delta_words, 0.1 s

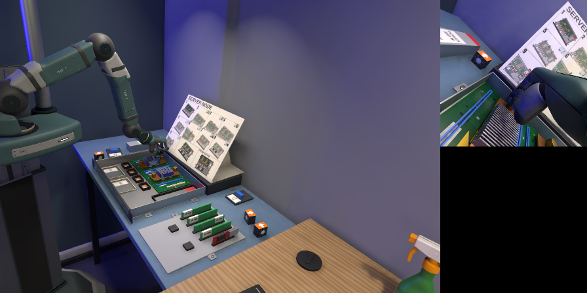R -231 654 1329, 19 97 18, 71 -26 66, 0, tips 21 44 80, 18 47 124, 6 44 75. Base. Camera 1548, 4 40 92, 100 -9 0

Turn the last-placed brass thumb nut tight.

R right 6 down 1 near 9 cw 1t501500500i500500500m500500500 B500500501
